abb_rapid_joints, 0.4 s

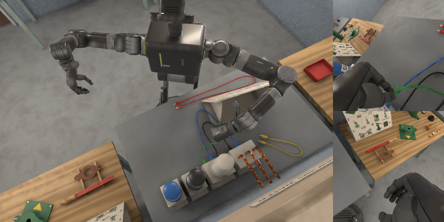R joints 130 97 -92 118 102 -105 57, 276 -409 1203, -22 42 -88, 84 -38 -39, 28, tips 15 25 124, 21 69 125, 4 68 125, -12 69 122, -28 71 110. L joints 74 74 -73 113 107 -68 -41, 373 277 1035, -2 9 -100, -25 96 10, 0, tips 14 -40 126, 16 -55 127, 6 -45 63, -10 -43 56, -22 -41 51. Torso joints 368. Base. Camera 740 132 2089, -40 -13 -91, -17 98 -6
T_ROB_R: MoveAbsJ [129.6,97.4,-91.9,118.0,102.2,-104.7,57.3], vmax, fine, tool0;
T_ROB_R: g_MoveTo 28.0;
T_ROB_R: Set_thumb [14.6,25.3,124.4];
T_ROB_R: Set_index [20.8,68.5,125.2];
T_ROB_R: Set_middle [3.7,68.0,125.3];
T_ROB_R: Set_ring [-12.5,69.1,121.7];
T_ROB_R: Set_little [-28.0,70.9,109.5];
T_ROB_L: MoveAbsJ [74.1,74.1,-73.2,112.6,106.7,-68.4,-41.3], vmax, fine, tool0;
T_ROB_L: g_MoveTo 0.0;
T_ROB_L: Set_thumb [14.4,-40.5,125.8];
T_ROB_L: Set_index [16.1,-55.2,126.6];
T_ROB_L: Set_middle [6.2,-44.8,62.8];
T_ROB_L: Set_ring [-10.4,-42.7,55.9];
T_ROB_L: Set_little [-21.9,-41.5,50.7];
Set_torso [368.1];
Set_base [0.0,0.0,0.0];

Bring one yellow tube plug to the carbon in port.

T_ROB_R: MoveAbsJ [129.6,97.5,-92.0,118.0,102.2,-104.6,57.3], vmax, fine, tool0;
T_ROB_R: g_MoveTo 28.2;
T_ROB_R: Set_thumb [14.6,25.4,124.4];
T_ROB_R: Set_index [20.8,68.9,125.2];
T_ROB_R: Set_middle [3.7,68.0,125.4];
T_ROB_R: Set_ring [-12.4,69.2,121.6];
T_ROB_R: Set_little [-28.0,71.1,109.5];
T_ROB_L: MoveAbsJ [77.5,69.6,-75.1,118.0,97.2,-63.0,-18.1], vmax, fine, tool0;
T_ROB_L: Set_thumb [20.9,-89.4,97.2];
T_ROB_L: Set_index [26.6,-7.7,94.3];
T_ROB_L: Set_middle [6.2,-44.6,62.5];
T_ROB_L: Set_ring [-10.6,-42.9,55.8];
T_ROB_L: Set_little [-21.4,-41.1,51.2];
Set_base [0.2,0.0,0.0];
